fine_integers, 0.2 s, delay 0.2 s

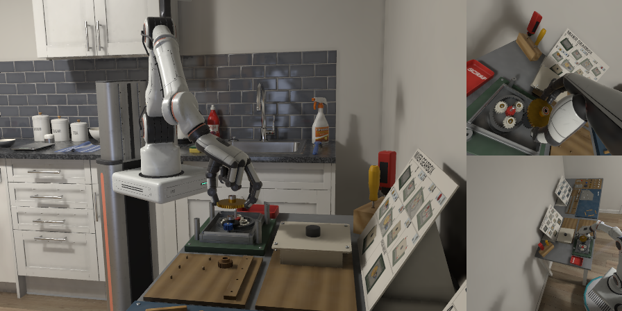R 584 -171 123, 2 -1 -100, 89 45 1, 73, tips 22 18 177, 34 112 178, 9 113 178, -14 61 79, -31 60 72. Base. Camera 1460 -1108 471, -67 72 -17, 74 68 -2
58382,-17145,12295,16304,26634,1,7319,2150,1809,17677,3377,11235,17818,905,11281,17818,-1432,6109,7941,-3120,5964,7197,0,0,0

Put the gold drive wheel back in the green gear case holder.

54266,-11378,10999,15559,27303,20,5871,2382,5500,16971,3174,9392,17575,884,9312,17362,-1452,6150,7912,-3050,5903,7266,9,15,-5
